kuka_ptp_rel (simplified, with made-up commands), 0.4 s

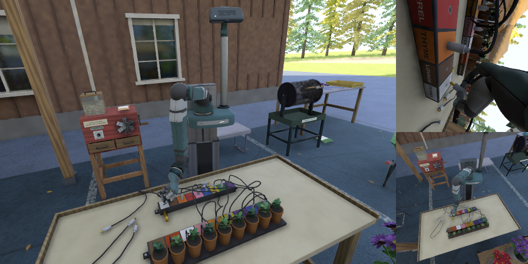R joints 29 68 112 -64 -69, 546 -294 69, 28 -79 -54, 94 33 0, 2, tips 18 34 106, 19 57 108, 6 45 63. Torso joints 792. Base. Camera 1317 -181 712, -93 10 -37, 13 99 -5

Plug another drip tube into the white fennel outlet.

PTP_REL {A1 0.17, A2 1.64, A3 -0.83, A4 -2.98, A5 -1.72}
GRIP(0.0)
